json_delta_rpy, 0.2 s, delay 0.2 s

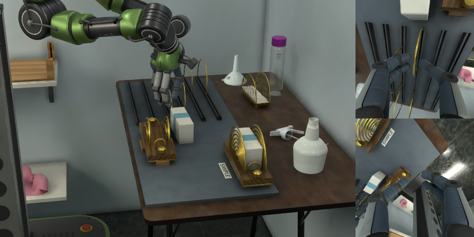R 404 -374 263, 0 0 -100, -64 -77 0, 28, tips 0 -23 145, 12 22 146, -12 22 146. L 469 46 103, 17 0 -98, -98 -1 -17, 15, tips 0 17 145, 12 -16 146, -12 -16 146. Base. Camera 180 -1815 888, 15 89 -43, 99 -17 1

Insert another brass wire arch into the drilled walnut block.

{"left": {"grip": 0.03, "thumb": {"thumb_x": 0.0, "thumb_y": -2.2, "thumb_z": 0.0}, "index": {"index_x": 0.0, "index_y": 1.2, "index_z": 0.0}, "middle": {"middle_x": 0.0, "middle_y": 1.2, "middle_z": 0.0}}}
